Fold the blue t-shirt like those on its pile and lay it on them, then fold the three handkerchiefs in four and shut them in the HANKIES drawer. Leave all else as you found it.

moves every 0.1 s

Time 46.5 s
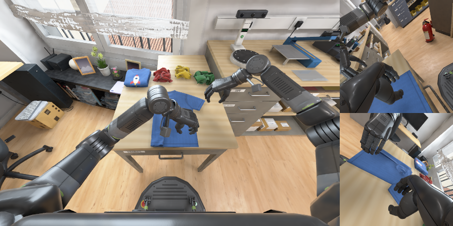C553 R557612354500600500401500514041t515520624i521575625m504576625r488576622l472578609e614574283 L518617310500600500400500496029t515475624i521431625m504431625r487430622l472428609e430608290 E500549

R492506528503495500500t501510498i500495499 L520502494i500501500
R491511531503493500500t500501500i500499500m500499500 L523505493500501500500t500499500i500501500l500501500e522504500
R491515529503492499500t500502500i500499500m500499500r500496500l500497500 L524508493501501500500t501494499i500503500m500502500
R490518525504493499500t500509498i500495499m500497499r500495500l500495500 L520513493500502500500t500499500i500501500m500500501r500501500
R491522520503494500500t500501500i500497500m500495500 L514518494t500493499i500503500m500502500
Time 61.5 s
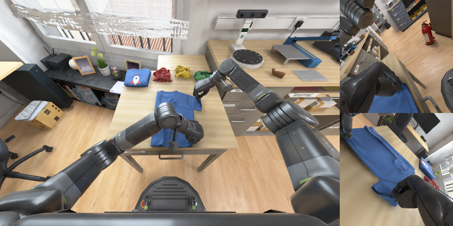C553 R543628371503600507400503499000t516558617i525550624m505545621r488549622l473551610e591578299 L526630304507600500400507499000t514459625i521449626m504450627r487453621l472451609e432615282 E500549

Rt503515490i495485493
hold
R499498499
R499495499501500499500i497484492 L499498499500500499500
R498494499
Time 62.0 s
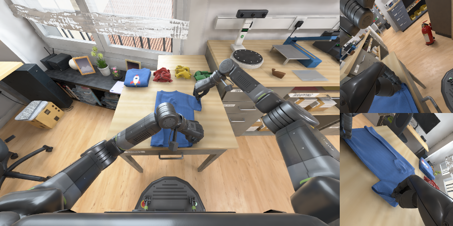C553 R543627371503600507400503499000t515559617i522551624m504545620r488549622l473551609e592578299 L526630304507600500400507499000t514459625i521449626m504450627r487453621l472451609e432615282 E500549

R499495499500500499500 L499498499500500499500
hold
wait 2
Rr500502500l500501500
R500499499t502510493i498488495m500501501r500503500l499502500
R501500498500500501500t500494500i499497499m499508503r500507500l500505500
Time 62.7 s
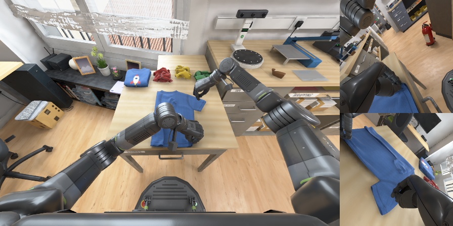C553 R543627371504600507400504499000t516559617i524550624m505545620r488550622l473551609e592577299 L526630304508600500400508499000t514459625i521449626m504450627r487453621l472451609e432615282 E500549

R501501498t498481505i499504503m499511505r500506500l500505500
Rt497473507i498514504m499517505r500511500l501508500
R500500498500500501500t498479507i500509503m499512505r500504500l500506500
R501500498t498474506i500509501m499517505r500507500l500506500
R501501498t498480506i500504501m499509504r500499500l499502500
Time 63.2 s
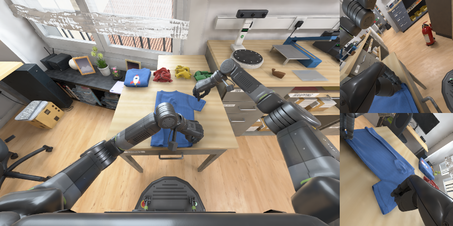C553 R544627371502600507400502499000t515553616i523553627m504550622r488560622l473560609e593578299 L526630304508600500400508499000t514459625i521449626m504450627r487453621l472451609e432615282 E500549

R501501498500500501500t497475506i501511502m499514504r500505500l500506500
Rt499492502i501507501m500503501r500500499l500502500
R501500499t500492501i500510500m501507500r500506500l500507500
R500500499500500501500t501500501i499507500m501501500r500501500l500501500
R500500498t502495501i499508499m500505500r500506500l500506500
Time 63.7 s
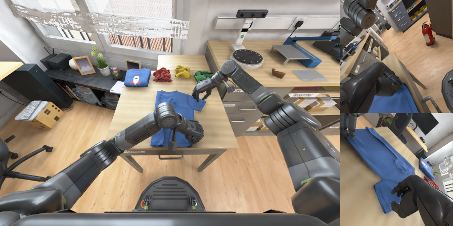C553 R545629370500600507400501499021t513528623i523564628m504565625r488565622l472567609e593579298 L526630304508600500400508499000t514459625i521449626m504450627r487453621l472451609e432615282 E500549

R500499498t501493501i499512500m500508500r500508500l500508500
Rt501492501i499508499
Ri499504499m500505500
Rt501498501i499499498
hold
hold
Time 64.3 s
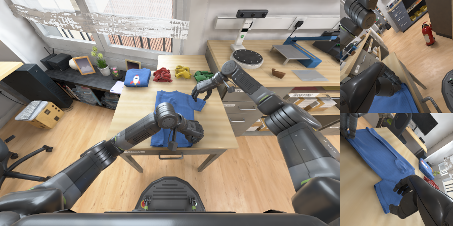C553 R545629370500600507400500499037t514521624i521572626m504573625r488573622l472575610e593579298 L526630304508600500400508499000t514459625i521449626m504450627r487453621l472451609e432615282 E500549

R500501499500500501500
R500503499
R501505499499500502500
R501506499499499503500
R501507498499499503500
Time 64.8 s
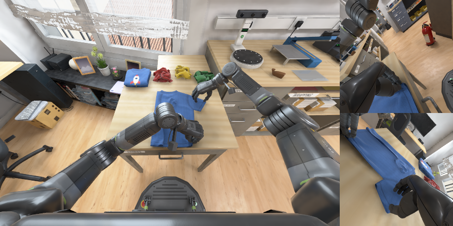C553 R545631370497600506400497499036t514521625i521572626m504573625r488573622l472575610e593580298 L526630304508600500400508499000t514459625i521449626m504450627r487453621l472451609e432615282 E500549

R501507498498500503500
R501505499
R500504499499500502500
Rt501500500
hold
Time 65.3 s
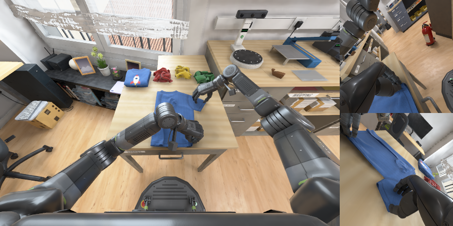C553 R546633370493600504400493499036t514521624i521572626m504573625r488573622l472575610e591581298 L526630305508600500400508499000t514459625i521449626m504450627r487453621l472451609e432615283 E500549

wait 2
Rt501501500i500498500m500498500r500498500l500499500
R497504498t501503500m500499500r500494500l500494500
R496504498t501510499i499494499m500497499r500494500l500493500
R496504498t501517497i499491498m501496499r500495500
R496503498t502517496i500491498m501495499r500497500l500497500
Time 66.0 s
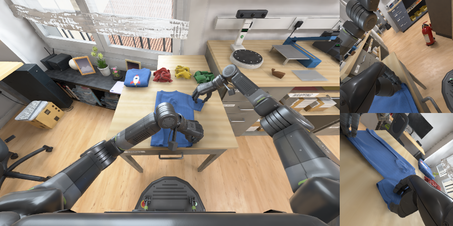C553 R545633370493600504400493499025t515528623i521566625m504570625r488567622l472568610e591582298 L526630305508600500400508499000t514459625i521449626m504450627r487453621l472451609e432615282 E500549

R496503498t502513497i500493498m500495499r500497500l500497500
R496501498t501507498i500495499m500496499r500496500l500496500
R496500498i500496499m500496499r500496500l500496500
R496500498t500503500i500497500m500497500
R496500499i500497500m500497500r500497500l500497500
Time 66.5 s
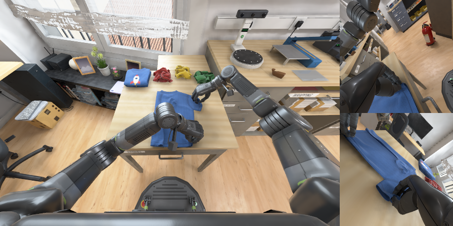C553 R543634370493600503400493499004t516541620i521558623m504563623r488562622l472564610e591582298 L526630304508600500400508499000t514459625i521449626m504450627r487453621l472451609e432615282 E500549

R496500499t500503499i500497500
R496500499t500504499i500497500m500497500r500497500l500497500
R496500499t500505499i500497499r500497500l500497500
R497500499i500497499m500498500
Rt500506498i500496499m500498500r500498500l501498500
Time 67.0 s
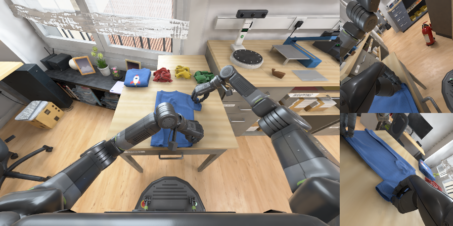C553 R542634370493600503400493499001t516542621i521557623m504559624r488558622l472559610e590582298 L526630304508600500400508499000t514459625i521449626m504450627r487453621l472451609e432615282 E500549

R498500499i500495499m500498500r500498500
Rl500498500
Rt500506498i500494499m500498500
Rt500507498r500499500
Rm500498500r500498500l500499500
Rt501508498i499494498l500498500
Rt501509497i499493498m500498500r500498500
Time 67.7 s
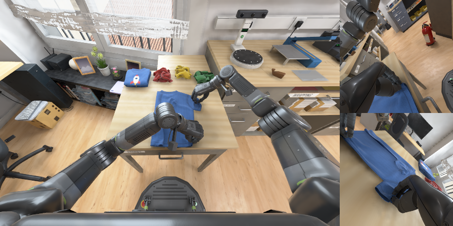C553 R542634370492600503400492499000t516542622i521556624m504556624r488554622l472556610e590582298 L526630304508600500400508499000t514459625i521449626m504450627r487453621l472451609e432615282 E500549

hold
Rm500498500r500498500l501499500
Ri500492497m500498499
Rt501510496m500498499l500499500
R499498499501500498500m500498499
R498494498501500497500
R498491499502500496500
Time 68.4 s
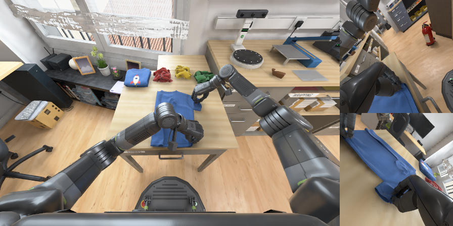C553 R542632369495600504400495499000t516543622i522555625m504554624r488552622l472554610e591582298 L526630304508600500400508499000t514459625i521449626m504450627r487453621l472451609e432615282 E500549

R497489499502500497500
R497489499502500497500
R497491499502500497500
R498494499t501509497
hold
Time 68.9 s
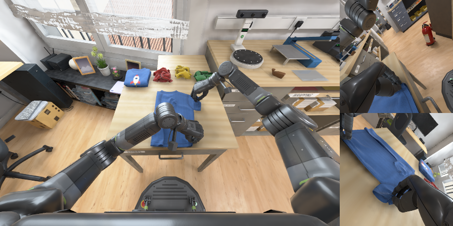C553 R541629370500600507400500499000t516543622i522555625m504555624r488552622l472554610e592580298 L526630304508600500400508499000t514459625i521449626m504450627r487453621l472451609e432615282 E500549

Rl500499500
Ri499492497r500499500
Rt501509496
Ri499491497
R499497499
R499494499500500499500 L499498499
R498491499501500498500 L499497499500500499500
R497490499501500498500m500498500 L498497500500500498500
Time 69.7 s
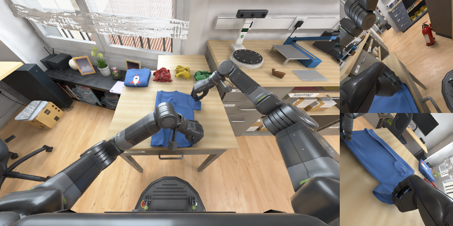C553 R541627369501600507400501499000t515543622i522555625m504555624r488551622l472553610e592579298 L526629304508600500400508499000t514459625i521449626m504450627r487453621l472451609e432615282 E500549

R496489499501500498500 L498497499500500498500
R495488499501500498500 L497497499500500497500
R494486499501500497500t501510497m500498499 L497497499500500497500
R492485499501500497500e499490504 L496497499500500497500
R488485499501500497500l501499500 L495496499501500497500
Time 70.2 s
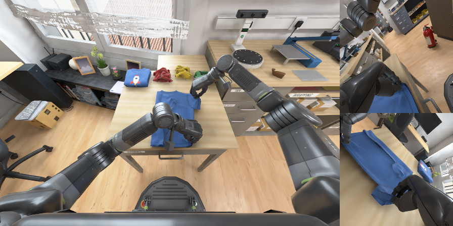C553 R538621369505599509400505499000t515544622i522555625m504554624r488551622l472553610e592576299 L525628304513599500401513499000t514459625i521449626m504450627r487453621l472451609e430615281 E500549

R485484499501500497500t502510496i499490497m501497499r500499500 L494496500501500496500
R481484499502500496500 L493496499500500495500
R478485499502500496500 L491496499500500495500
R475487498502500496500i498490496r500499500l500499500 L490497499500500495500
R472489499502500496500t501511495 L489497499500500495500
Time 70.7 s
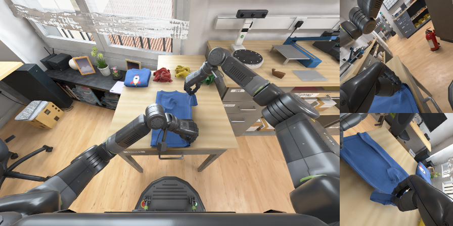C553 R529614369512599512401512499000t515543622i522555626m505554625r488550622l473552610e588572303 L522627304521598500402521499000t514459625i521449626m504450627r487453621l472451609e424617277 E500549

R469491499502500496500 L488498499500500494500
R467494499502500495500 L488499499500500494500
R466498499502499495500 L488499499500500494500
R467502499502499495500e475494509 L488501499500500495500
R469505499502500496500e476495508 L488501500500500495500
